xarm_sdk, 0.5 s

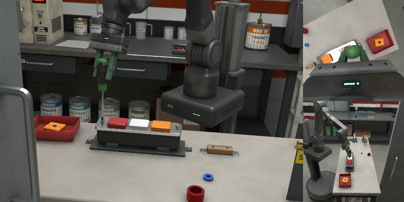R 591 -44 232, 39 10 -91, 25 -97 1, 33. Base. Camera 1318 695 546, -75 -56 -36, -62 79 5
arm.set_servo_cartesian([591.4, -44.2, 232.0, 179.7, -24.0, 14.6])
arm.set_gripper_position(251)
base.move(0.0, 0.0, 0.0)

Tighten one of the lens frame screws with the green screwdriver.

arm.set_servo_cartesian([591.7, -42.2, 228.5, 179.8, -23.4, -33.2])
arm.set_gripper_position(177)
base.move(-0.1, 0.0, 0.0)
